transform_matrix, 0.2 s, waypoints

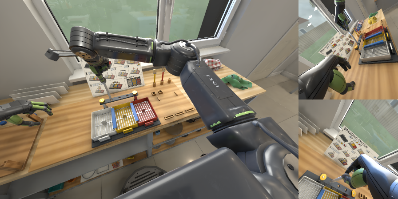R 560 52 1068, 3 0 -100, 100 -3 3, 0, tips 15 35 124, 16 54 126, 6 45 63, -10 43 56, -22 42 51. L 481 338 980, 14 -20 -97, -56 79 -25, 41, tips 15 -19 124, 24 -75 125, 6 -75 125, -10 -40 66, -21 -39 59. Base. Camera 96 -25 1368, 62 -23 -75, -35 -94 0
right matrix: 0.030 0.999 0.027 0.560 1.000 -0.030 -0.004 0.052 -0.003 0.027 -1.000 1.068; gripper: 0.000; thumb: 0.015 0.035 0.124; index: 0.016 0.054 0.126; middle: 0.006 0.045 0.063; ring: -0.010 0.043 0.056; little: -0.022 0.042 0.051
left matrix: -0.816 -0.559 0.144 0.481 -0.577 0.791 -0.202 0.338 -0.001 -0.248 -0.969 0.980; gripper: 0.041; thumb: 0.015 -0.019 0.124; index: 0.024 -0.075 0.125; middle: 0.006 -0.075 0.125; ring: -0.010 -0.040 0.066; little: -0.021 -0.039 0.059
base: 0.000 0.000 0.000

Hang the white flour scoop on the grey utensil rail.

right matrix: 0.028 0.999 0.027 0.560 1.000 -0.028 -0.006 0.053 -0.005 0.028 -1.000 1.058; gripper: 0.001; thumb: 0.016 0.045 0.121; index: 0.018 0.045 0.122; middle: 0.006 0.045 0.062; ring: -0.011 0.043 0.055; little: -0.021 0.040 0.052
left matrix: -0.816 -0.559 0.144 0.481 -0.578 0.791 -0.202 0.338 -0.001 -0.248 -0.969 0.980; ring: -0.010 -0.040 0.065
base: 0.000 0.000 0.001
